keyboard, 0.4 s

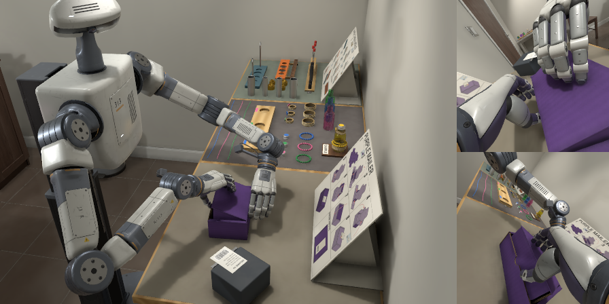R -62 844 1096, 26 93 28, 63 -38 67, 67, tips 16 6 125, 21 89 126, 4 87 125, -13 83 121, -27 84 110. L 49 893 1073, -20 95 -24, 10 26 96, 40, tips 15 -19 124, 21 -74 125, 4 -74 125, -12 -75 122, -27 -77 110. Base. Camera 1765, -2 53 85, 100 3 0

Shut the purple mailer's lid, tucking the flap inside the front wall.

R> a11 f9 w3 k9 e7 j9 z3 thumb 1 -2 0 index 0 3 0 middle 0 2 1 ring 0 7 0 little 0 7 -1
